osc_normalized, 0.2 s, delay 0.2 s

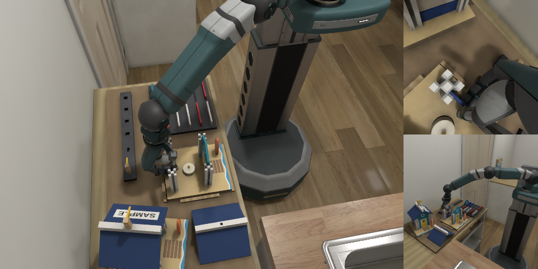R 433 -548 920, 3 54 -84, 4 -84 -54, 8, tips 15 33 125, 21 56 125, 4 56 125. Base. Camera 866 -542 1741, -54 11 -83, 19 98 1

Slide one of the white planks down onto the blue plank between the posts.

[0.000, 0.000, 0.000, 0.000, 0.000, 0.000, 0.51, -0.001, 0.012, 0.005, 0.000, -0.006, 0.000, 0.000, -0.007, 0.004, 0.000, 0.000, 0.000]
